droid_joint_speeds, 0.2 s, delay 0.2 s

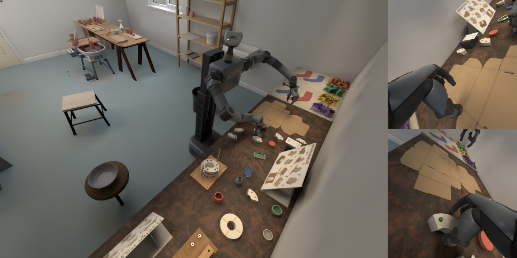R joints 60 36 -94 97 46 -29 26, 488 72 776, -1 0 -100, 38 92 0, 32, tips 17 13 123, 26 79 125, 6 44 75, -13 41 66. L joints 13 94 -32 86 127 -39 -48, 518 540 907, 3 -4 -100, -90 44 -5, 31, tips 16 -14 123, 26 -78 125, 6 -44 75, -13 -40 66. Torso joints 682. Base. Camera 788 -1113 1859, -48 50 -72, 69 72 4

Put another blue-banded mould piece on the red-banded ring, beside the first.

[-0.01, 0.00, 0.00, 0.00, -0.01, 0.00, 0.00, 0.69, 0.000, 0.016, 0.000, 0.000, -0.011, 0.000, 0.000, 0.000, 0.000, 0.000, 0.000, 0.000, 0.00, 0.00, 0.00, 0.00, 0.00, 0.00, 0.00, 0.68, 0.000, 0.000, 0.000, 0.000, 0.000, 0.000, 0.000, 0.000, 0.000, 0.000, 0.000, 0.000, 0.000, 0.000, 0.000, 0.00]
